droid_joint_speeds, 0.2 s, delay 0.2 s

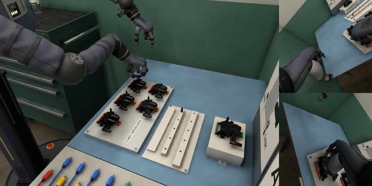R joints 51 -1 -85 75 10 -76 67, 534 107 27, 10 -15 -98, 97 23 6, 0, tips 17 37 106, 19 54 109, 7 45 63, -10 43 56, -22 41 51. L joints 86 63 -110 98 70 -31 22, 566 297 122, 1 0 -100, -91 42 -1, 45, tips 15 -6 124, 15 -87 125, 6 -44 74, -10 -40 66, -22 -39 60. Torso joints 769. Base. Camera 533 -740 552, 0 81 -59, 100 -1 -2

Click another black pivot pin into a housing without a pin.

[-0.03, -0.01, -0.01, -0.06, -0.03, 0.06, 0.01, 1.00, 0.000, 0.000, 0.000, 0.000, 0.000, 0.000, 0.000, 0.000, 0.000, 0.000, 0.000, 0.000, 0.000, 0.000, 0.000, 0.00, 0.00, 0.00, 0.00, 0.01, 0.00, 0.00, 0.54, 0.000, 0.000, 0.000, 0.000, 0.000, 0.000, 0.000, 0.000, 0.000, 0.000, 0.000, 0.000, 0.000, 0.000, 0.000, 0.000, 0.000, 0.000, 0.00]
